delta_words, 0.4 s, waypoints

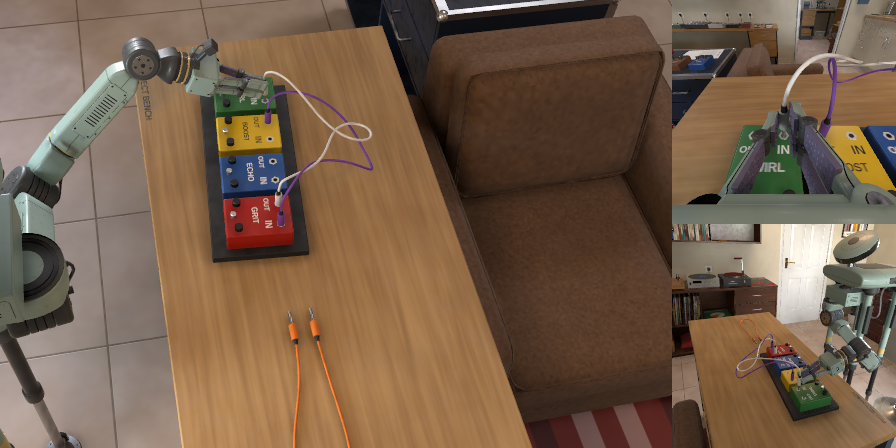R -78 1426 1377, 92 37 13, 14 0 -99, 13. Base. Camera 1540, 5 81 58, 100 -6 0

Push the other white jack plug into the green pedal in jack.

R down 16 tipnear 1 tipleft 7 close 13 B500500500
